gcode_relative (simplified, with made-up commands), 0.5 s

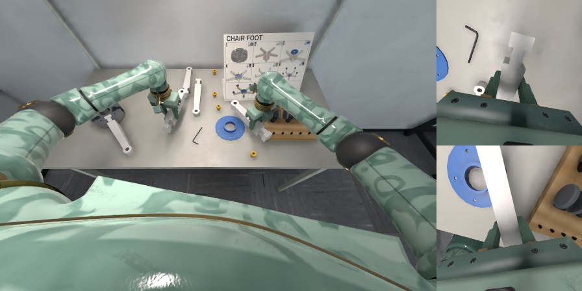R 513 -78 94, 0 0 -100, 71 -71 0, 36. L 491 297 99, 0 0 -100, 0 100 0, 36. Base. Camera 114 10 618, 45 9 -89, 19 -98 0

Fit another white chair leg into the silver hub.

T1 G91 G1 X0.0 Y0.0 Z0.0 A0.0 B0.0 C0.0 S0.0
T2 G91 G1 X0.0 Y0.0 Z0.0 A0.0 B0.0 C0.0 S25.9
M100 (base) 22.5 50.8 4.4
